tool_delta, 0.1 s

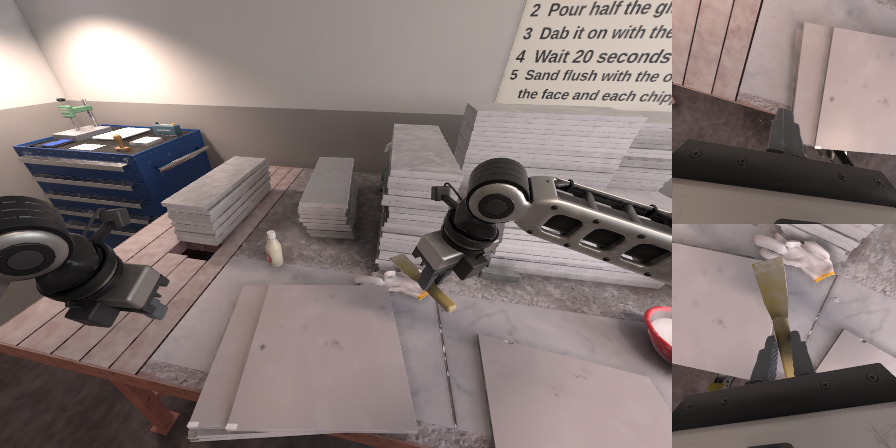R 170 338 326, -10 97 24, 92 0 40, 18. L -282 337 259, 4 94 34, 99 0 -11, 0. Base. Head -9 34. Camera 1337, 0 56 83, 100 0 0

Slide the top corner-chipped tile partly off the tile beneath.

R502499499500500499482 L499499500500500500500 B501500493
